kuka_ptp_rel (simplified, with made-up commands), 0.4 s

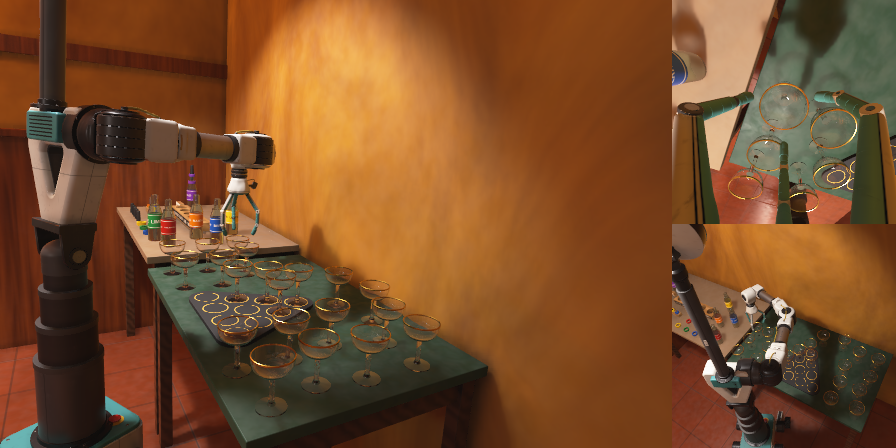R joints 90 12 -93 57 -91 85 -12, 648 21 141, -1 0 -100, -54 -84 0, 103, tips 0 -58 199, 50 29 200, -50 29 199. Torso joints 322. Base. Camera -574 -1139 534, 84 50 -20, 52 -85 7

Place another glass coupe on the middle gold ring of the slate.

PTP_REL {A1 -1.94, A2 -0.26, A3 -0.66, A4 -0.73, A5 -0.96, A6 -1.94, A7 -0.30}
GRIP(99.8)
SET_thumb({thumb_x 0.0, thumb_y 4.2, thumb_z 0.0})
SET_index({index_x -2.4, index_y -0.7, index_z 0.1})
SET_middle({middle_x 3.3, middle_y -2.2, middle_z 0.0})
